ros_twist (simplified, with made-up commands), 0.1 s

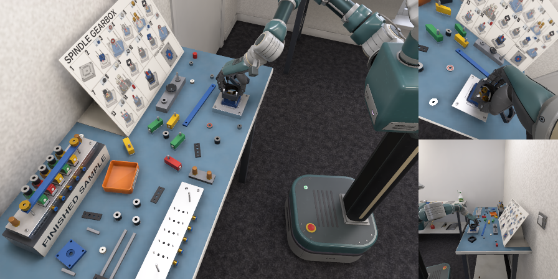R 550 -84 81, -1 4 -100, 96 -28 -2, 51, tips 15 12 124, 21 78 126, 4 79 125, -13 81 122, -28 74 110. Base. Camera 579 789 915, 3 -61 -79, -100 -6 0

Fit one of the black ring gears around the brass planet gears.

twist: {linear: {x: -0.002, y: 0.001, z: -0.031}, angular: {x: 0.00, y: 0.00, z: 0.00}}
gripper: {position: 0.036}
thumb: {thumb_x: 0.000, thumb_y: 0.000, thumb_z: 0.000}
index: {index_x: 0.000, index_y: 0.000, index_z: 0.000}
middle: {middle_x: 0.000, middle_y: 0.000, middle_z: 0.000}
ring: {ring_x: 0.000, ring_y: 0.000, ring_z: 0.000}
little: {little_x: 0.000, little_y: 0.000, little_z: 0.000}
cmd_vel: {linear: {x: 0.000, y: 0.000}, angular: {z: 0.00}}
